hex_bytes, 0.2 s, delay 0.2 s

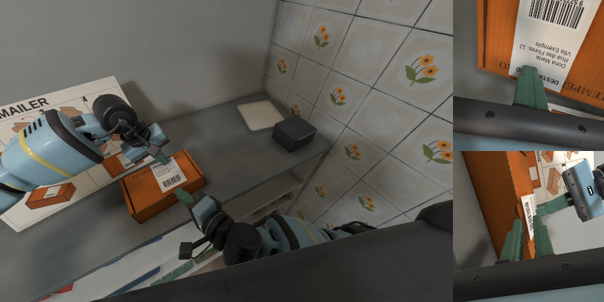R -125 427 221, -75 16 64, -10 -99 13, 14. L -200 427 340, 21 97 14, -80 26 -54, 0. Base. Head -12 48. Camera 506, 0 75 67, 100 0 0

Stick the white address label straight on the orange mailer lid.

8037F97FA800800800DF6800800800800800800F91800800800800800
